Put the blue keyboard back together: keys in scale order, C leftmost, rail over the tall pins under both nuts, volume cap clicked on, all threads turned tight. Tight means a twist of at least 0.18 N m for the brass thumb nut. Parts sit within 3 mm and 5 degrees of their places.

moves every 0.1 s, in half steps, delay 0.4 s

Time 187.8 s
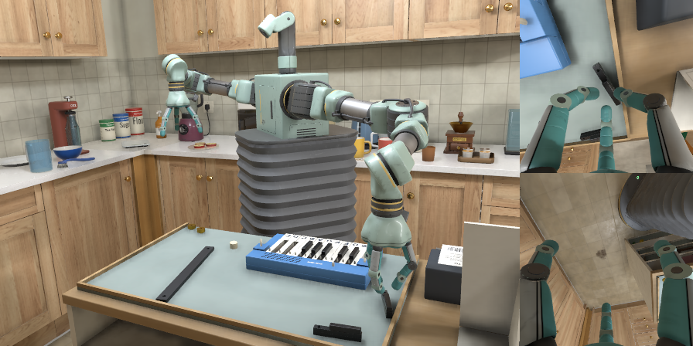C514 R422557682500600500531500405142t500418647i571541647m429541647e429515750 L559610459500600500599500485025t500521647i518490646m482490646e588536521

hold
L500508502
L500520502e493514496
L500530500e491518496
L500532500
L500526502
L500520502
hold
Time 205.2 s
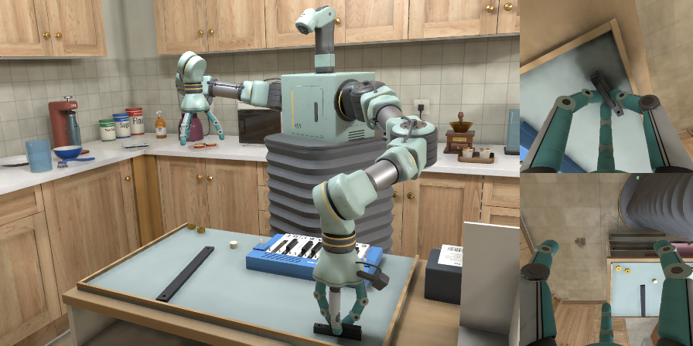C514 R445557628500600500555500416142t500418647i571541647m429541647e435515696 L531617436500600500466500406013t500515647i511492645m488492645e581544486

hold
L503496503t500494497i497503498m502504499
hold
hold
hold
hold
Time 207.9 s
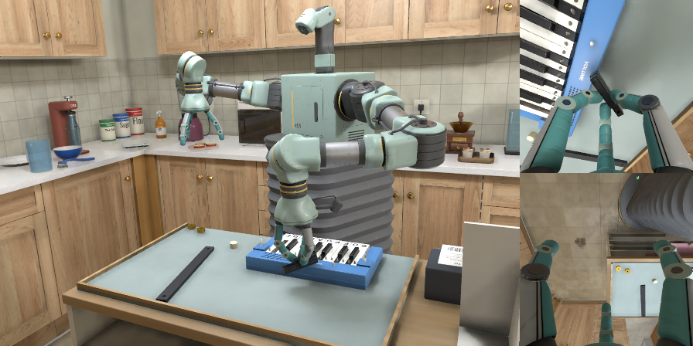C514 R445557628500600500555500416142t500418647i571541647m429541647e435515696 L517606489507600505551501414012t500515646i510492645m489492645e584544486

L478510592499470494500
L489510554i497503498
L496506526500494500500
hold
hold
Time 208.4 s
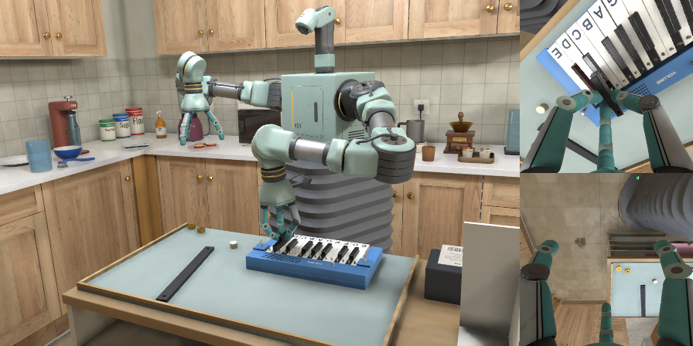C514 R445557628500600500555500416142t500418647i571541647m429541647e435515696 L509604519511599508585495448012t500515647i511492645m489492645e568552488

L502498500
hold
hold
hold
L501498498
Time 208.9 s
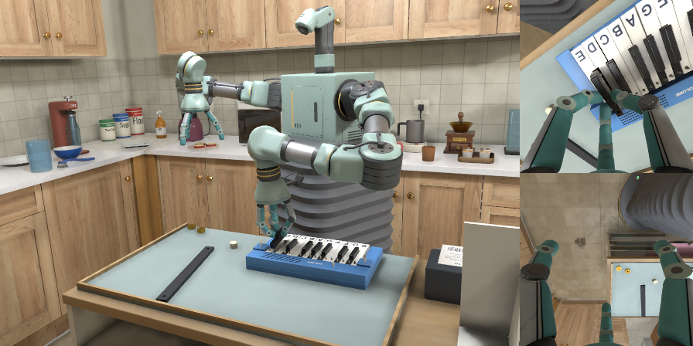C514 R445557628500600500555500416142t500418647i571541647m429541647e435515696 L508605526511599509588494454012t500515647i510492645m489492645e564555490

hold
hold
hold
L502498501
hold
hold
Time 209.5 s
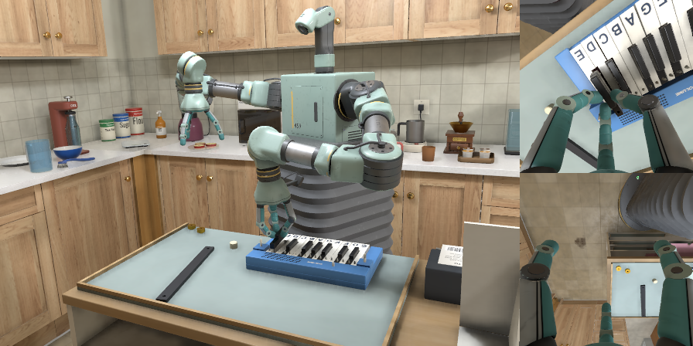C514 R445557628500600500555500416142t500418647i571541647m429541647e435515696 L507605525511599509588494454012t500515647i510492645m489492645e564555490

L502500501500498500500
L505502503
L505504503
L503506503502498500500
L502510501
L500512502
L502512500
L502512501498500500500
L502512501497500503500
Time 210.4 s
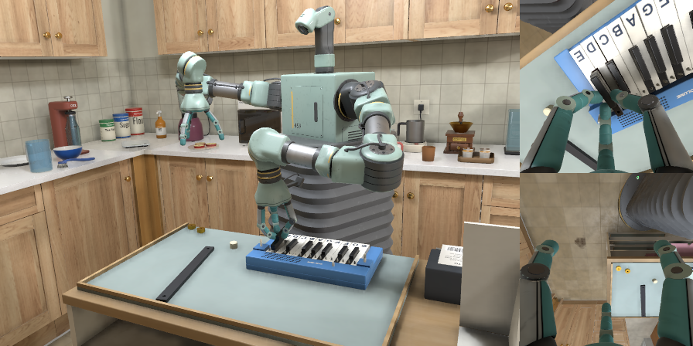C514 R445557628500600500555500416142t500418647i571541647m429541647e435515696 L508607525511599510589494455012t500515647i510492645m489492645e564556490

L503512503495500503500
L503510503491500506500
L503510503489500507500
L503508505487500507500t500494497i498503499m501504499
L503508505487500507500t500495498i499502499m501503499
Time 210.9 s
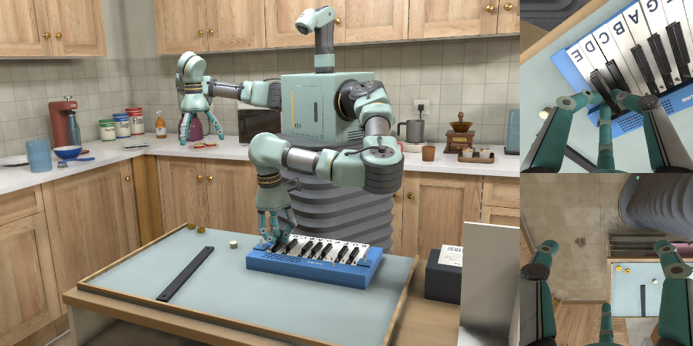C514 R445557628500600500555500416142t500418647i571541647m429541647e435515696 L508610525511599509589495455012t500515647i510492645m489492645e565558490

L503504503491500504500t500498500i500501500m500501500
L503500503t500501500i501500500m499500500
L502496501t500502500i502499500m498499500
L502496501498500500500t500503500i503499500m497498500
hold
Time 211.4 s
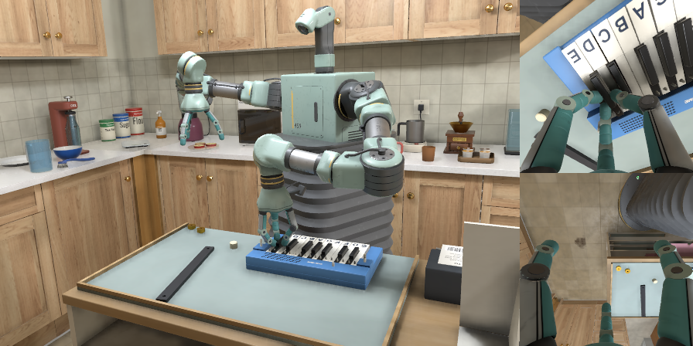C514 R445557628500600500555500416142t500418647i571541647m429541647e435515696 L508612526506600501589495455012t500515647i510492645m489492645e565559491

hold
Lt500502499m499500500
Li501500500
hold
hold
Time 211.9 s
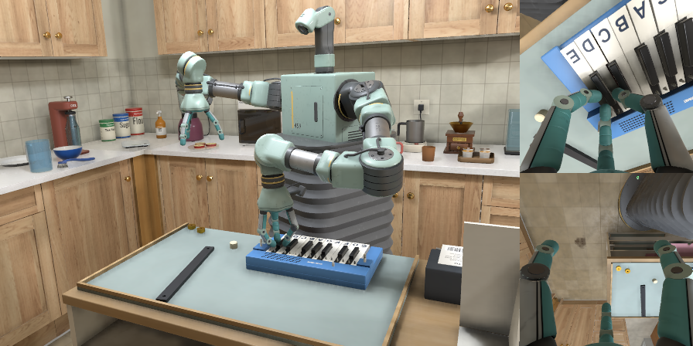C514 R445557628500600500555500416142t500418647i571541647m429541647e435515696 L508612526506600499589495455018t500518647i513491645m486490645e565559491

hold
L502482501
L502464501
L502444501
L500438500i502500501m498500501
L502452501
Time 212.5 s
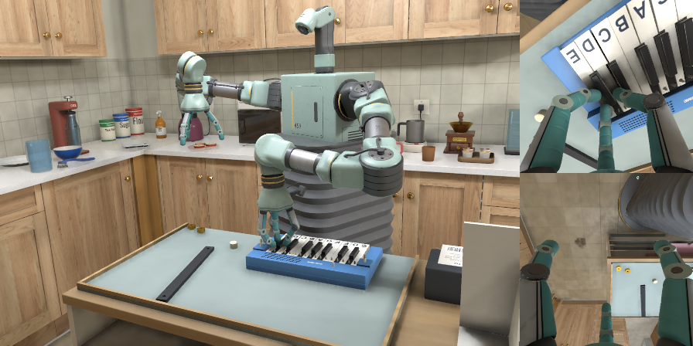C514 R445557628500600500555500416142t500418647i571541647m429541647e435515696 L508612526506600499589495455020t500520646i514491645m486490645e565559491

Li502500501m498500501
L502488501i502500501
Lt500499500
hold
hold
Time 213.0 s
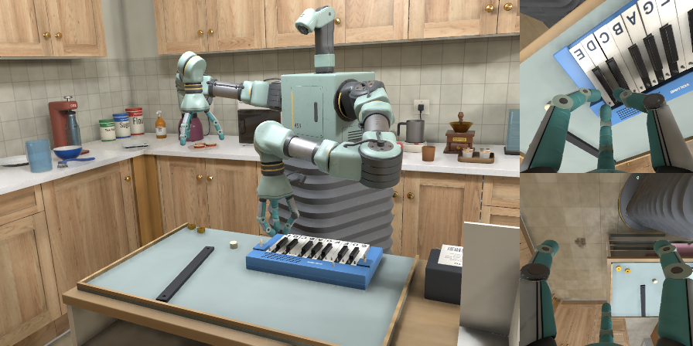C514 R445557628500600500555500416142t500418647i571541647m429541647e435515696 L508603526505600499589495455021t500520646i515491646m485490646e564554489

Lt500503502i503498501m496498502
Lt500518506i516491505m484491506
Lt500539506i535479505m464480506
Lt500551500i547473500m453473500
Lt500545495i541476495m459477495
Lt500528494
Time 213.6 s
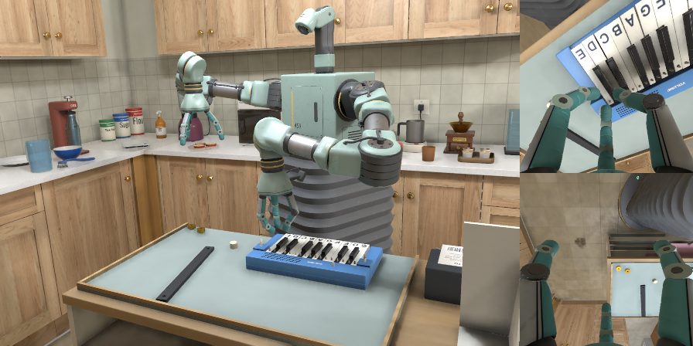C514 R445557628500600500555500416142t500418647i571541647m429541647e435515696 L508602526506600499589495455025t500521647i518490647m482489647e563553489

Lt500513496
hold
hold
L480490495t500495500i497502500m503501499
L453482487500498500500t500485500i490506500m510505500
